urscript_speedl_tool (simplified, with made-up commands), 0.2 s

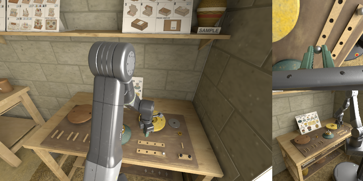R 62 629 465, 1 100 0, 33 0 -94, 17. Base. Camera 730, 0 54 84, 100 0 0

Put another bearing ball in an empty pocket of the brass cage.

speedl(in_tool([-0.179, -0.128, -0.076, 0.00, -0.01, -0.26]), a=5)
rq_move(228)
set_base([0.000, 0.000, 0.00])
